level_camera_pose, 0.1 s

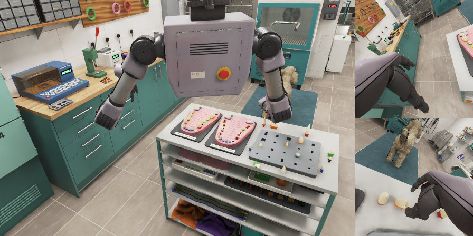R 590 843 1329, 0 100 0, 72 0 70, 28, tips 15 17 124, 23 76 126, 5 43 74, -11 40 66, -27 38 59. L -295 625 1314, 0 100 0, 1 0 -100, 96, tips 15 12 123, 26 -105 124, 5 -106 125, -16 -106 122, -40 -102 103. Base. Camera 922, -3 52 85, 100 5 0
R647711582500600500572500570028t500500500i500500500m500500500r500500500l500500500 L426656579500600500501500400096t500500500i500500500m500500500r500500500l500500500 B500500500

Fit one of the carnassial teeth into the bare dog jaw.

R647712582500600500572500569027t500501500i500498500
